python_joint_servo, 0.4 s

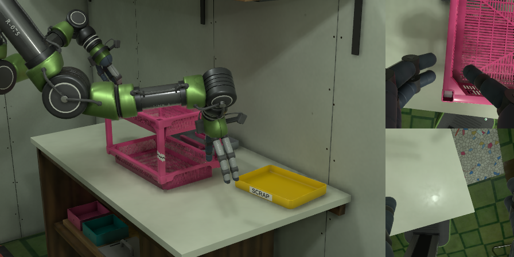R joints 7 24 71 41 -98 78, 627 -217 190, 13 2 -99, 13 -99 0, 126, tips 0 -75 146, 12 74 147, -12 74 147. L joints 40 -9 123 45 -99 77, 431 394 272, 40 20 -90, 40 -92 -3, 32, tips 0 25 146, 12 -24 147, -12 -24 147. Torso joints 801. Base. Camera 257 -1595 758, 20 93 -31, 98 -22 -2
right.servo_j([0.128, 0.422, 1.243, 0.712, -1.708, 1.354])
right.gripper.move(0.126)
right.move_thumb(0.000, -0.075, 0.146)
right.move_index(0.012, 0.074, 0.147)
right.move_middle(-0.012, 0.074, 0.147)
left.servo_j([0.694, -0.155, 2.149, 0.778, -1.727, 1.344])
left.gripper.move(0.032)
left.move_thumb(0.000, 0.025, 0.146)
left.move_index(0.012, -0.024, 0.147)
left.move_middle(-0.012, -0.024, 0.147)
torso.move(0.801)
base.move(0.000, 0.000, 0.000)

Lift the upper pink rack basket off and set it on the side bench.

right.servo_j([0.128, 0.423, 1.332, 0.722, -1.776, 1.414])
left.servo_j([0.694, -0.124, 2.214, 0.791, -1.794, 1.413])
torso.move(0.771)
